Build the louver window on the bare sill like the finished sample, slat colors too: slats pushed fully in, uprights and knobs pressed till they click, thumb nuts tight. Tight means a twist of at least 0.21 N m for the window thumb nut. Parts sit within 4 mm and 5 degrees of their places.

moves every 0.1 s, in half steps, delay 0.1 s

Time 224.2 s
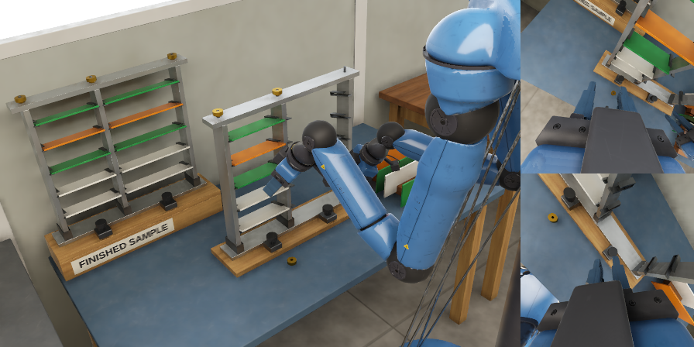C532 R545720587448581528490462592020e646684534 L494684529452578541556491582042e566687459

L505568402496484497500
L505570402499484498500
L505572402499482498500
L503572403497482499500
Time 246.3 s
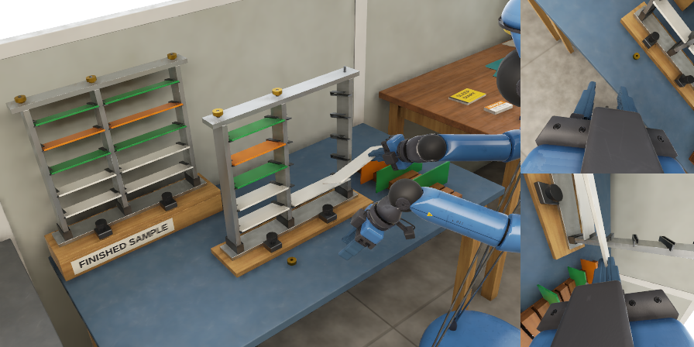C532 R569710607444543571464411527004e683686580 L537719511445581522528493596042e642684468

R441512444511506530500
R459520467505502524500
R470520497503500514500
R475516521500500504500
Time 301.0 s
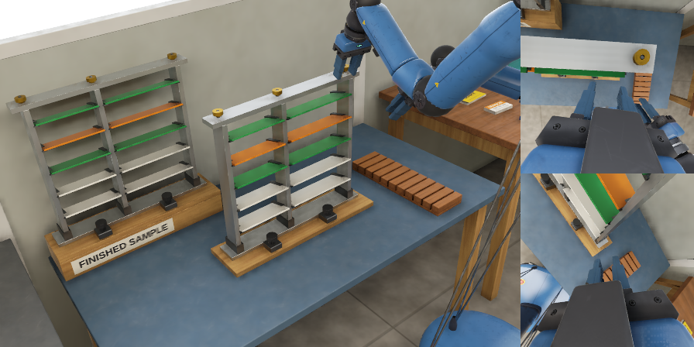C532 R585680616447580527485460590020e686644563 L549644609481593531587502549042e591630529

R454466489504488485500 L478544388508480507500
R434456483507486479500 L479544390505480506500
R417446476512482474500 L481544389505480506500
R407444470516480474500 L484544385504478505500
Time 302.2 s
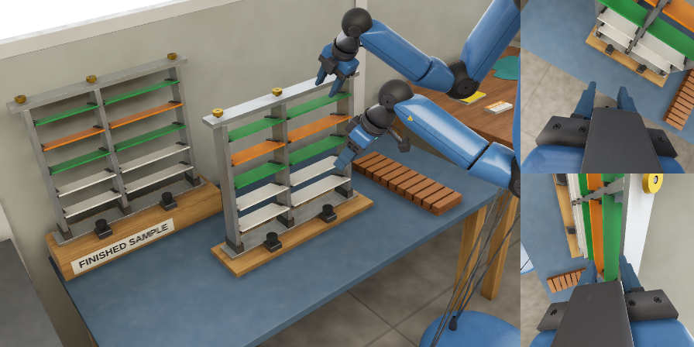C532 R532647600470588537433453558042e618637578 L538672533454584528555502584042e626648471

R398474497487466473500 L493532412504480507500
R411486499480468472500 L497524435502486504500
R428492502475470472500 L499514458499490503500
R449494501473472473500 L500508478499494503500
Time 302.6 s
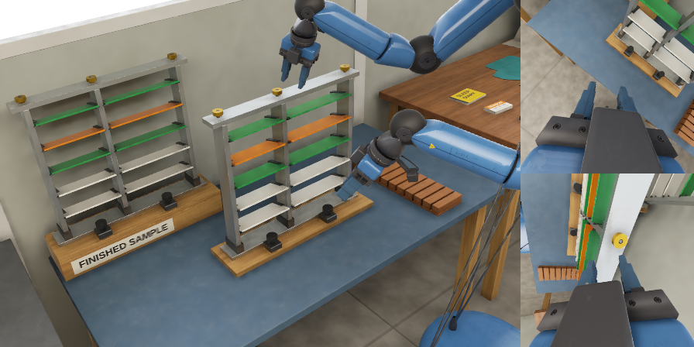C532 R510641599482596523413473542042e593618581 L537679514447581524542501591042e640644468

R469494495475476477500
R482500491479482484500
R492510493486488489500
R497516495493494495500
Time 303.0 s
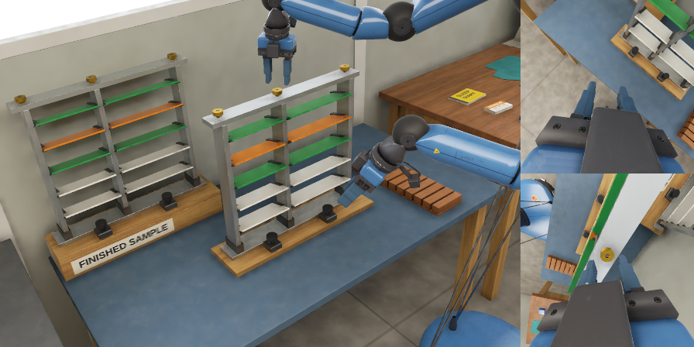C532 R501640598498600503404497528042e581599587 L537680511445581522540502592042e642644468

R499512498
R500506500
hold
hold
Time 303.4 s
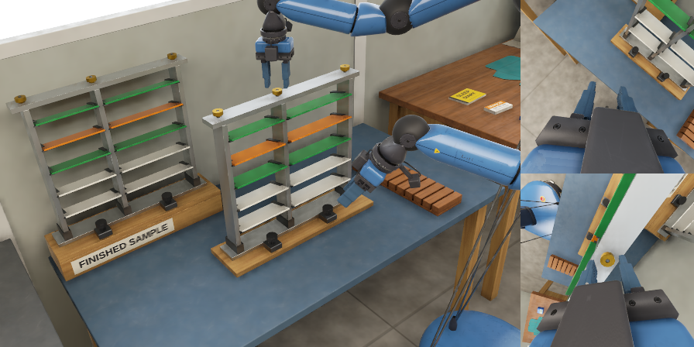C532 R501643597500600500403500525042e579596587 L537680511445581522540502592042e642644468

hold
R499506498
R499514498
R499520498
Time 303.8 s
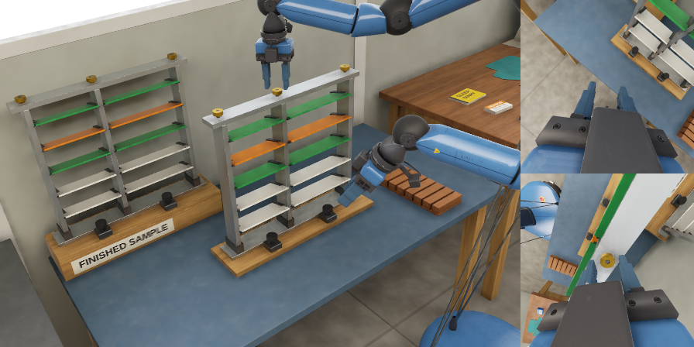C532 R501644597500600500403500525042e580596587 L537680511445581522540502592042e642644468

R500522500
R500516500
R500508500
hold
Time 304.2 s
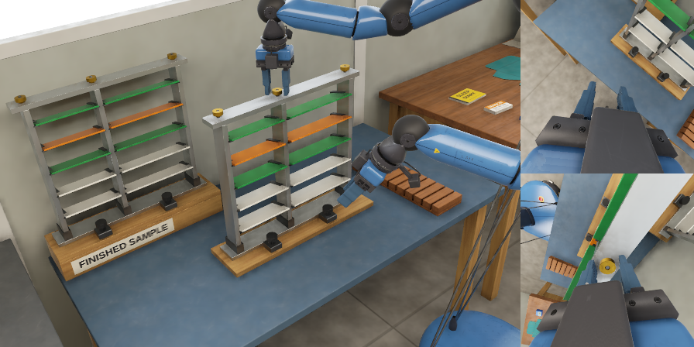C532 R501648597500600500403500525042e580597587 L537680511445581522540502592042e642644468

hold
R502500499500500500478
hold
hold
hold
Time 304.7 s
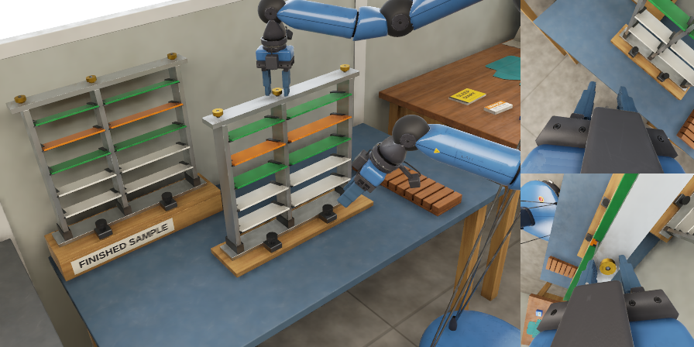C532 R501648597500600500403500525042e580597587 L537680511445581522540502592042e642644468

hold
R500498500
hold
hold
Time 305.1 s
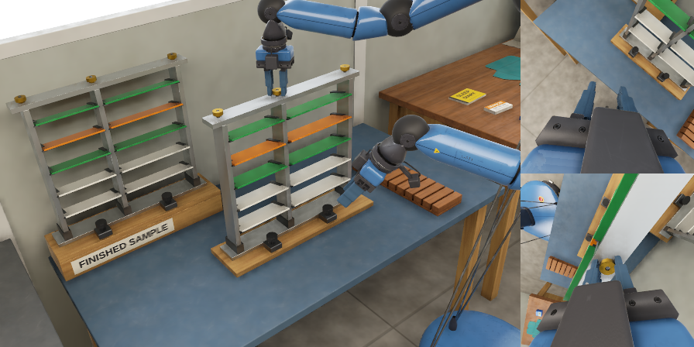C532 R501648597500600500403500525028e580597587 L537680511445581522540502592042e642644468

R500498500500524500500
R500498500500564500500
R500498500500592500500
R500498500500600500500
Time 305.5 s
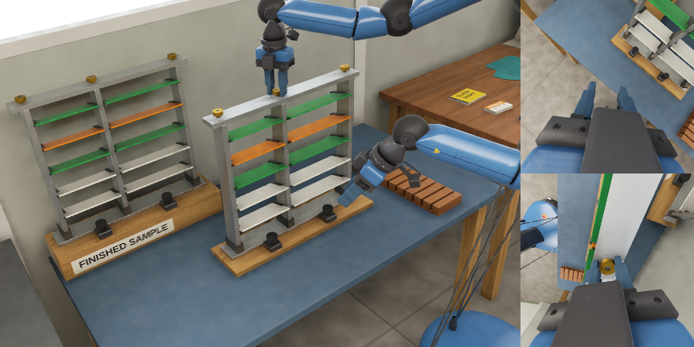C532 R501648597500600500416500555028e580597587 L537680511445581522540502592042e642644468

R500498500500600500500
R502498499500600500500
R502498499500602500500
R502498499500602500500
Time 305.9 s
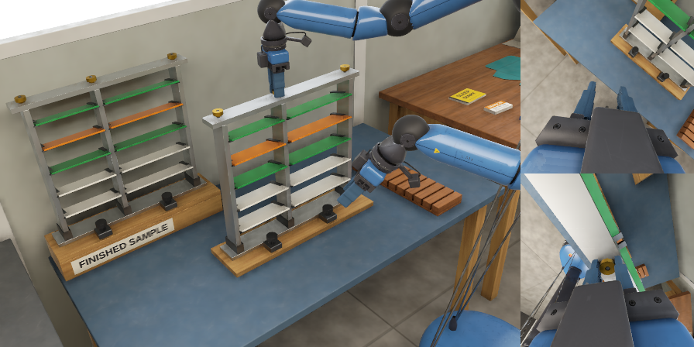C532 R501648597500600500469500595028e580597587 L537680511445581522540502592042e642644468

R502498499500600500500
R502498499500600500500
R502498499500602500500
R502498499500602500500
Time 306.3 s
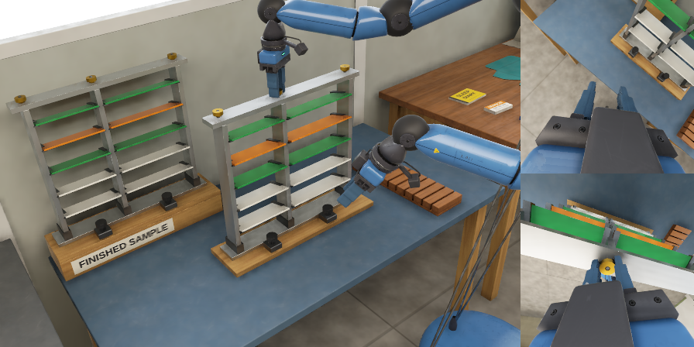C532 R501648597500600500553500584028e580597587 L537680511445581522540502592042e642644468

R502498499500600500500
R502498499500600500500
R502498499500602500500
R501498497500602500500
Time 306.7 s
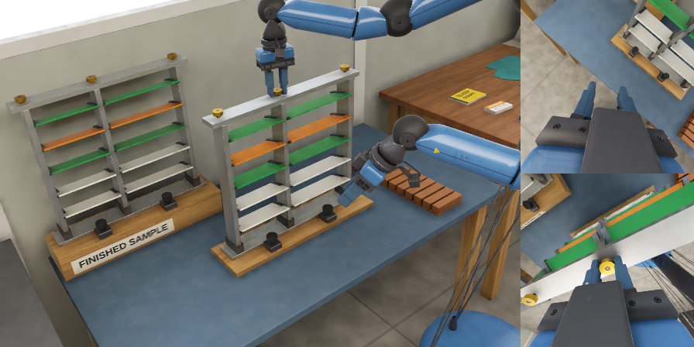C532 R501648597500600500595500532028e580597587 L537680511445581522540502592042e642644468

R501498497500600500500
R499498498500600500500
R499498498500600500500
R499498498500602500500
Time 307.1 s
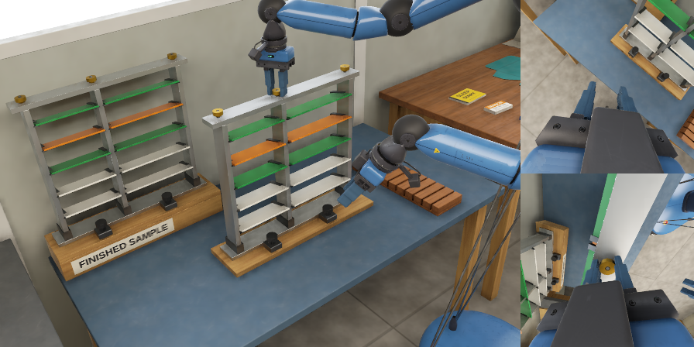C532 R501648597500600500585500448028e580597587 L537680511445581522540502592042e642644468

R499498498500602500500
R499498498500600500500
R500498500500554500510
R500498500500470500509
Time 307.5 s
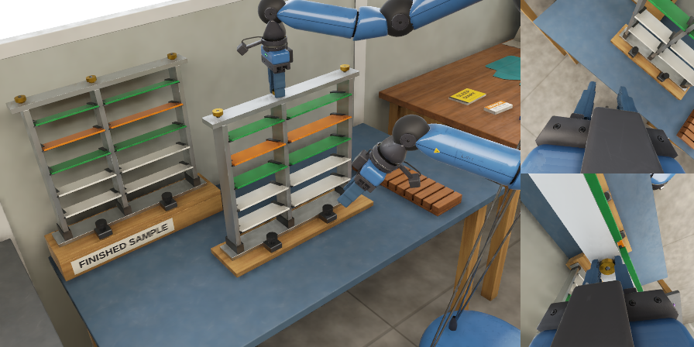C532 R501648597500600500529500404028e580597587 L537680511445581522540502592042e642644468

R499498498500412500500
R499498498500396500500
R500498500500394500500
R500500500500394500500
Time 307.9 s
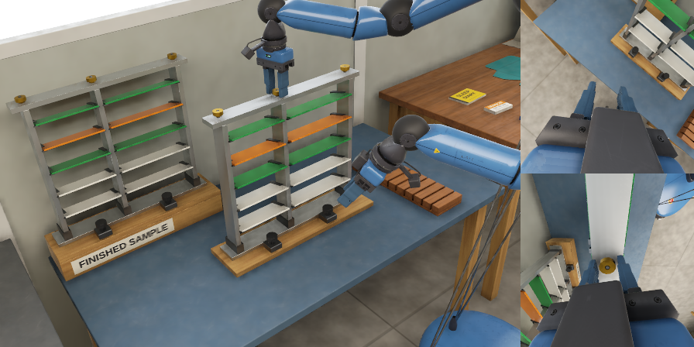C532 R501648597500600500573500432037e580597587 L537680511445581522540502592042e642644468

R502500499500396500500
R502500499500396500500
R501500502500394500500
R501500502500394500500
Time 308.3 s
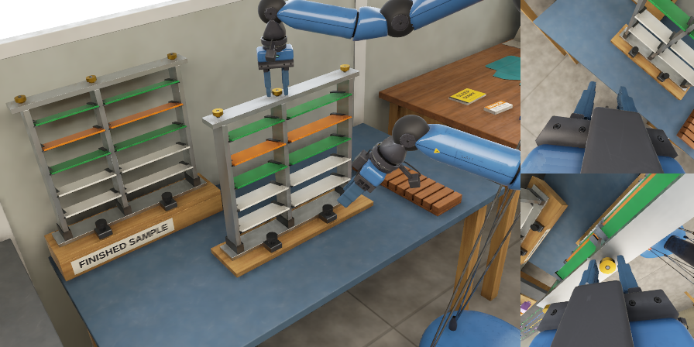C532 R501648597500600500600500506037e580597587 L537680511445581522540502592042e642644468

R500500500500396500500
R502500499500396500500
R502498499500394500500
R500500500500394500500
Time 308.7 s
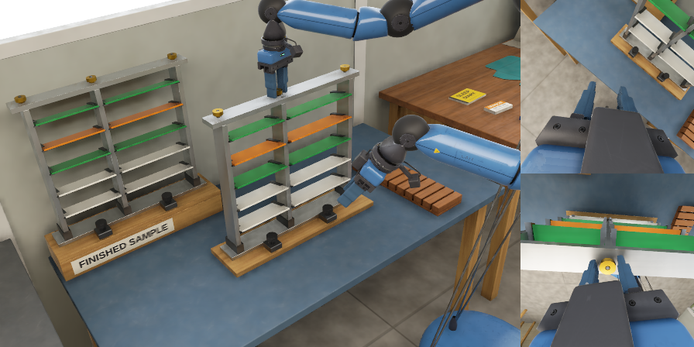C532 R501648597499600500556501583037e580598587 L537680511445581522540502592042e642644468

R500500500500394500500
R500500500500394500500
R500498500500396500500
R500498500500396500500
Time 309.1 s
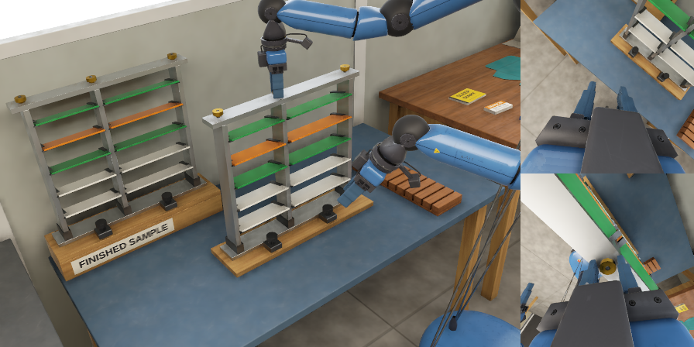C532 R501648597500600499478501598037e580597587 L537680511445581522540502592042e642644468

R500498500501394502500
R500500500501394502500
R502500499502396499500
R502500499502396499500
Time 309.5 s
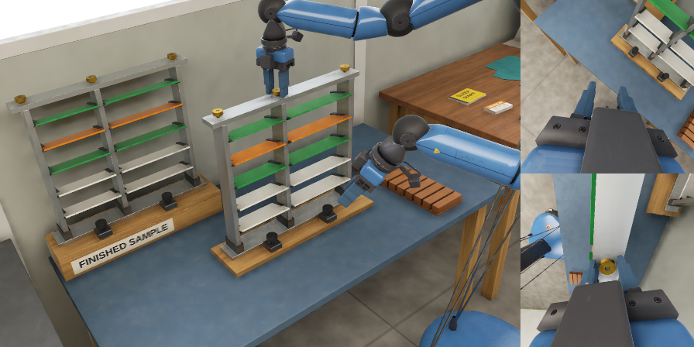C532 R501648597500600500414500552037e580597587 L537680511445581522540502592042e642644468

R500498500500394500500
R500498500500394500500
R500498500500394500500
R500500500500394500500
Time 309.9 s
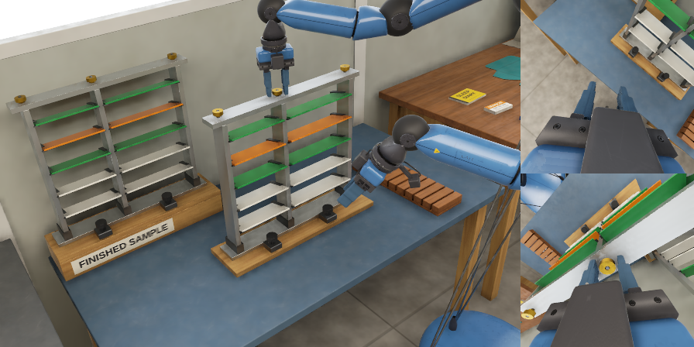C532 R501648597500600500404500474037e580597587 L537680511445581522540502592042e642644468

R500500500498396501484
R500500500498396501500
R500500500500418500500
R500498500501462502500
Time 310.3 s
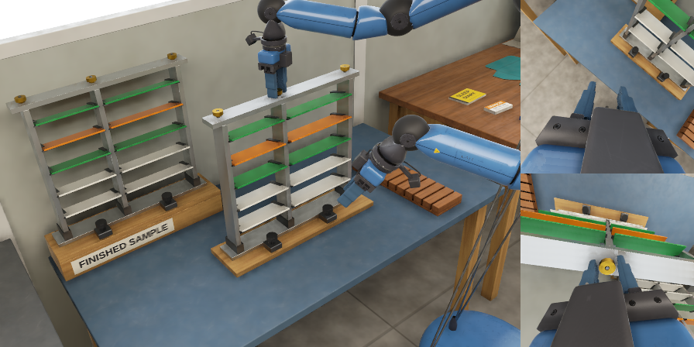C532 R501648597500600499450500413037e580597587 L537680511445581522540502592042e642644468

R502498499
R502498499500500500500
hold
hold
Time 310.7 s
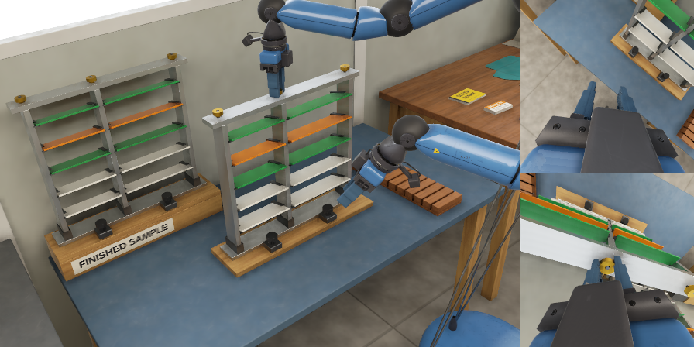C532 R501648597500600500459500409026e580597587 L537680511445581522540502592042e642644468

hold
R502500499500546500500
R502500499500590500500
R502500499500604500500
R502500499500604500500
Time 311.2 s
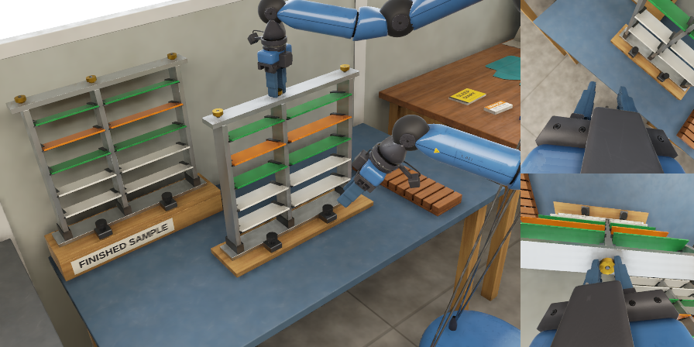C532 R501648597500600500438500422026e580597587 L537680511445581522540502592042e642644468

R502500499499604498500
R502500499499606498500
R501500497500606500500
R501500497500606500500
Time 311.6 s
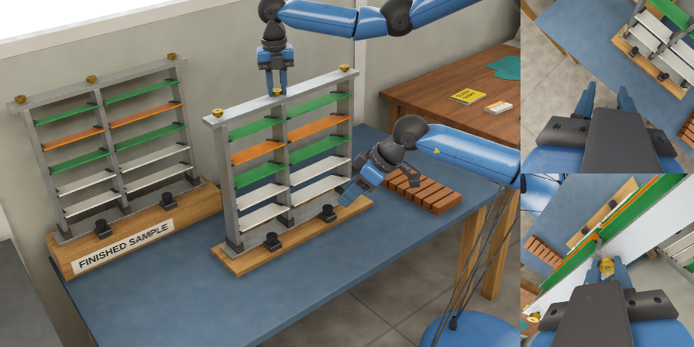C532 R501648597500600500400500500026e580597587 L537680511445581522540502592042e642644468

R499500498500606500500
R499500498500604500500
R499500498500604500500
R500500500500606500500
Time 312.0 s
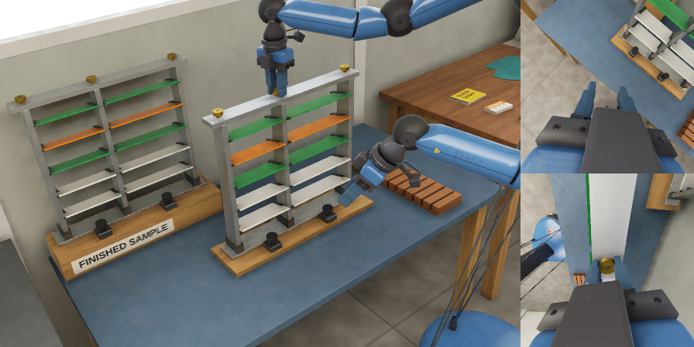C532 R501648597500600500431500573026e580597587 L537680511445581522540502592042e642644468

R500500500500606500500
R500500500500606500500
R499500498498604501500
R500500500498604501500
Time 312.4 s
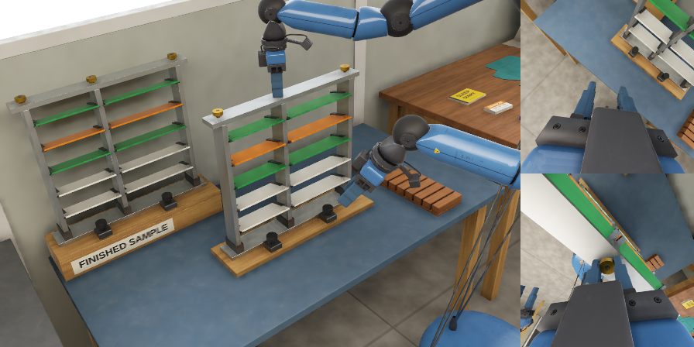C532 R501648597500600500496500600026e580597587 L537680511445581522540502592042e642644468

R500500500500606500500
R500500500500606500500
R500500500498606501500
R500500500498606501500
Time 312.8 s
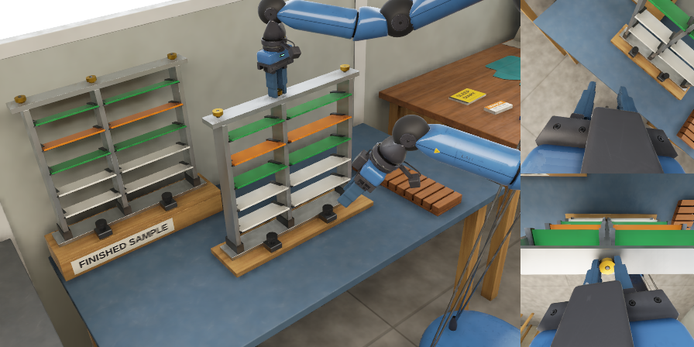C532 R501648597500600500576500565026e580597587 L537680511445581522540502592042e642644468

R500500500500604500500
R500500500500604500500
R500500500500606500500
R500500500500606500500
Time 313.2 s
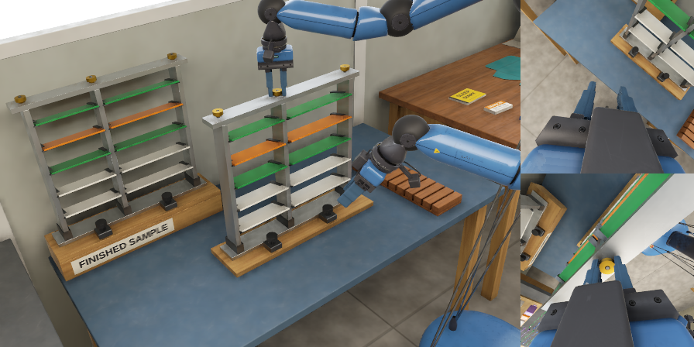C532 R501648597500600500599500490026e580597587 L537680511445581522540502592042e642644468

R500500500500606500500
R500500500500606500500
R500500500500606500500
R502500499500590500511
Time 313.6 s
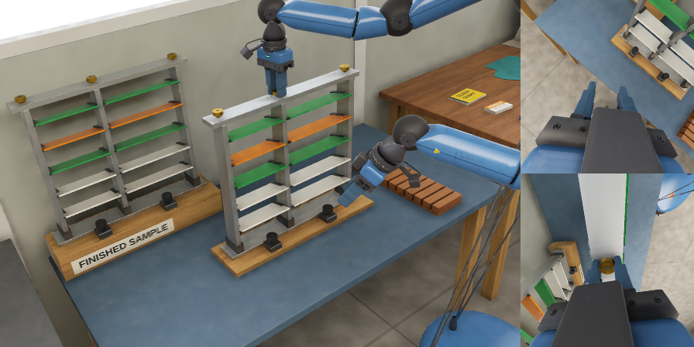C532 R501649597500600500560500420026e580597587 L537680511445581522540502592042e642644468

R502498499500514500500
R502498499500436500500
R502500499500402500500
R500500500500394500500
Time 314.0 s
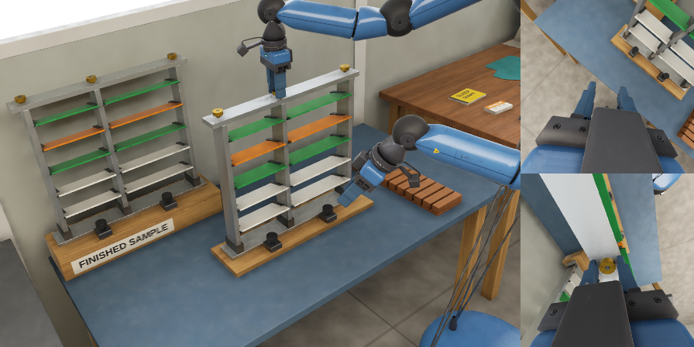C532 R501648597500600500549500413037e580597587 L537680511445581522540502592042e642644468

R500498500500394500500
R500498500500394500500
R500500500500394500500
R500500500498396501500
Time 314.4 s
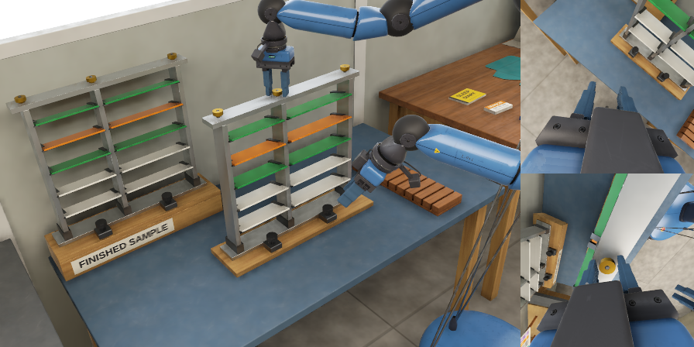C532 R501648597500600500597500476037e580597587 L537680511445581522540502592042e642644468

R500500500500396500500
R501498502500394500500
R502498499500394500500
R502500499500396500500
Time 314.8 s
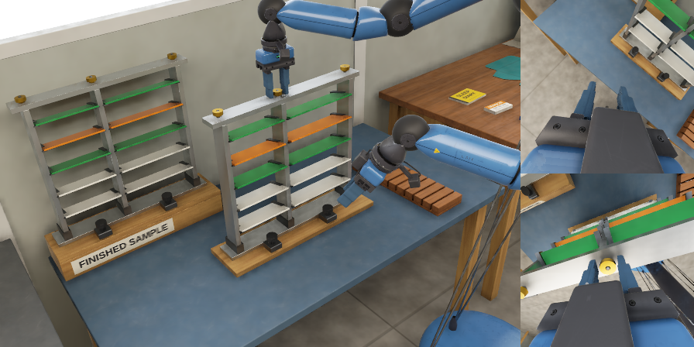C532 R501648597500600500584500554037e580597587 L537680511445581522540502592042e642644468

R500500500500396500500
R500500500500394500500
R500500500500394500500
R500500500500396500500
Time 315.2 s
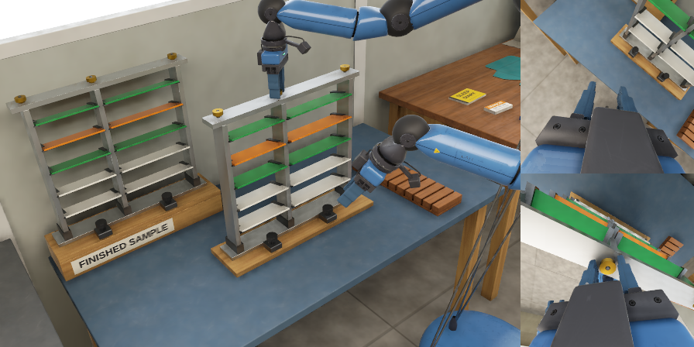C532 R501648597500600500529500596037e580597587 L537680511445581522540502592042e642644468

R500498500500394500500
R500498500500394500500
R500498500501394502500
R502500499501396502500
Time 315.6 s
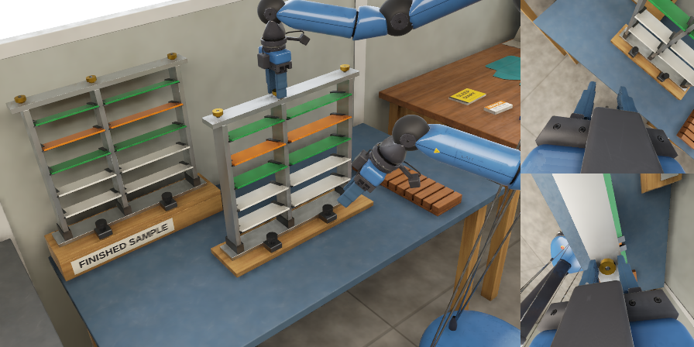C532 R501649597500600499442501581037e580597587 L537680511445581522540502592042e642644468

R502500499500396500500
R500500500500394500500
R501500502500394500500
R501500502500396500500
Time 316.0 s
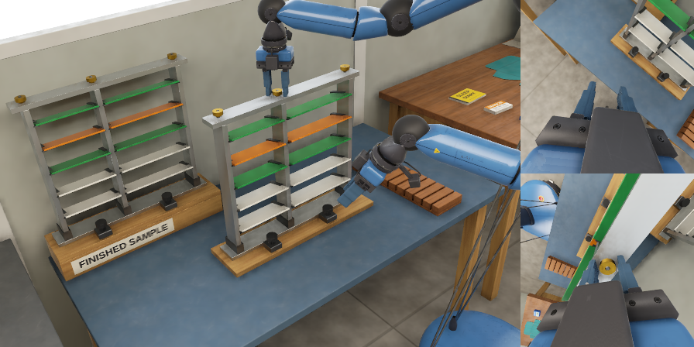C532 R501649597500600500401500513037e580597587 L537680511445581522540502592042e642644468

R500498500500396500500
R500498500501394502483
R500498500501394502500
R502500499500402500500
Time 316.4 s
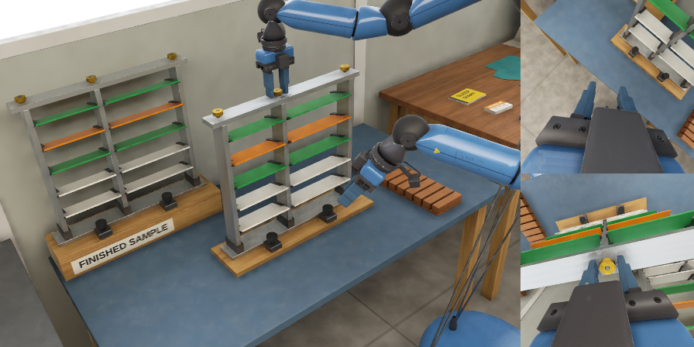C532 R501648597500600500422500438037e580597587 L537680511445581522540502592042e642644468

R502500499500440500500
R500500500500480500500
hold
hold
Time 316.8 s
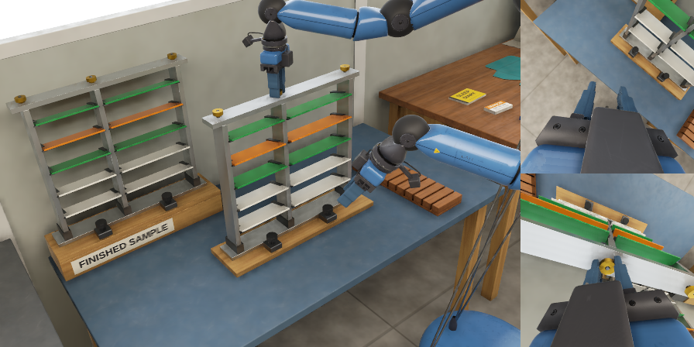C532 R501648597500600500459500409026e580597587 L537680511445581522540502592042e642644468

hold
hold
R500500500500546500500
R500500500500590500500
R500500500500604500500
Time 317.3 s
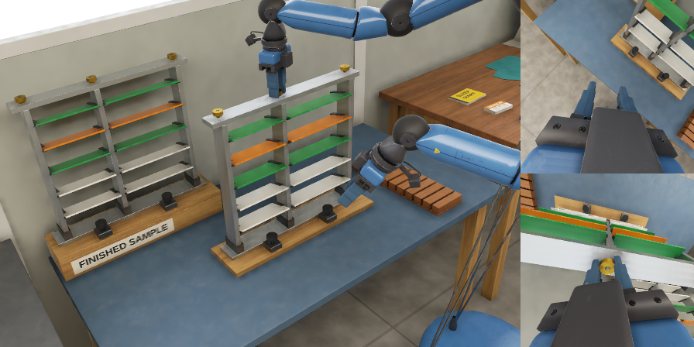C532 R501648597500600500438500421026e580597587 L537680511445581522540502592042e642644468

R500500500500604500500
R500500500500606500500
R500500500500606500500
R500500500500604500500
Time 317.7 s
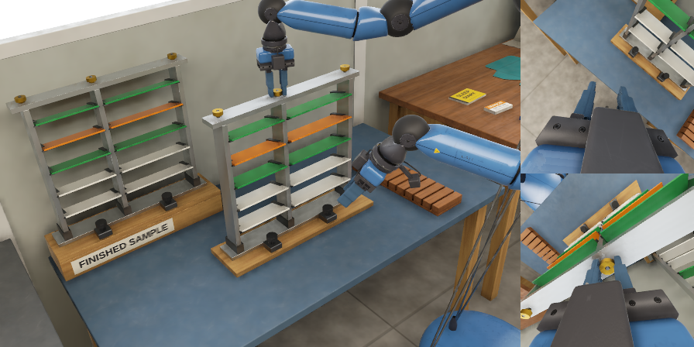C532 R501649597500600500400500491026e580597587 L537680511445581522540502592042e642644468

R500500500500606500500
R500500500500606500500
R500500500500604500500
R500500500500604500500
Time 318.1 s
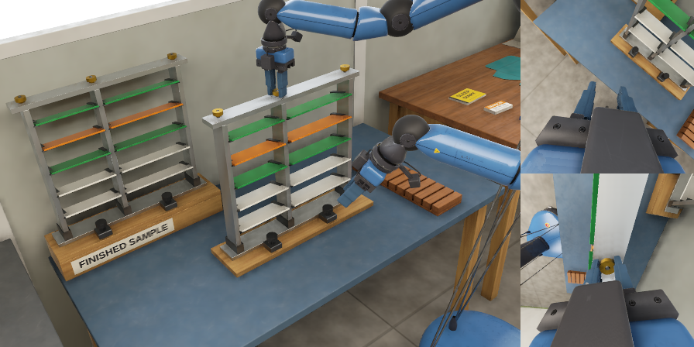C532 R501649597500600500418500558026e580597587 L537680511445581522540502592042e642644468

R500500500500606500500
R500500500500606500500
R500500500500606500500
R500500500500606500500
